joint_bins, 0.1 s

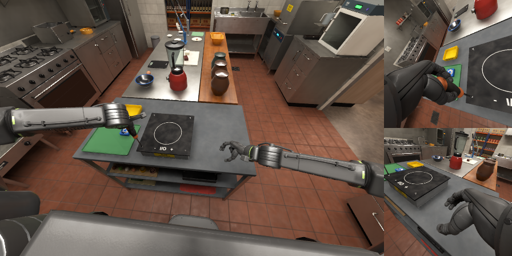R joints 68 63 -106 122 27 -24 88, 418 -116 173, -13 51 -85, 97 25 1, 44, tips 12 11 104, 20 67 105, 5 68 105, -8 34 55, -18 33 50. L joints 103 68 -122 125 45 -77 107, 463 320 250, -1 -3 -100, -78 -63 2, 24, tips 13 -20 104, 20 -54 105, 5 -58 104, -9 -36 47, -18 -35 43. Torso joints 917. Base. Head 6 52. Camera 128 8 720, 62 6 -78, 10 -99 0

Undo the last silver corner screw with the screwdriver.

128 128 128 128 128 128 128 140 128 128 128 128 128 128 128 128 128 128 128 128 128 128 128 143 110 108 122 146 125 160 29 128 128 128 128 128 128 128 128 128 128 128 128 128 128 128 128 128 128 128 128 128
